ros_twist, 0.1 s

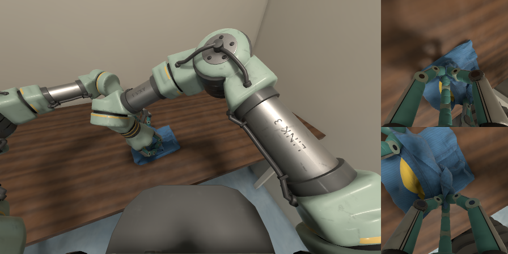R 412 150 860, 25 -21 -95, -59 -81 3, 2, tips 0 -6 147, 8 6 144, -8 8 148. L 535 215 858, 5 -35 -93, 42 -84 34, 3, tips 0 13 144, 7 -1 147, -8 -1 146. Base. Head 0 45. Camera 107 3 1286, 70 0 -71, 0 -100 0

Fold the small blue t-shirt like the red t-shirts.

right_twist: {linear: {x: 0.009, y: -0.010, z: -0.015}, angular: {x: 0.00, y: 0.00, z: 0.00}}
right_gripper: {position: 0.043}
right_thumb: {thumb_x: 0.000, thumb_y: 0.000, thumb_z: 0.000}
right_index: {index_x: 0.000, index_y: 0.000, index_z: 0.000}
right_middle: {middle_x: 0.000, middle_y: 0.000, middle_z: 0.000}
left_twist: {linear: {x: -0.002, y: -0.010, z: -0.027}, angular: {x: 0.00, y: 0.00, z: 0.00}}
left_gripper: {position: 0.040}
left_thumb: {thumb_x: 0.000, thumb_y: 0.000, thumb_z: 0.000}
left_index: {index_x: 0.000, index_y: 0.000, index_z: 0.000}
left_middle: {middle_x: 0.000, middle_y: 0.000, middle_z: 0.000}
cmd_vel: {linear: {x: 0.000, y: 0.000}, angular: {z: 0.00}}
head: {pan: 0.00, tilt: 0.00}
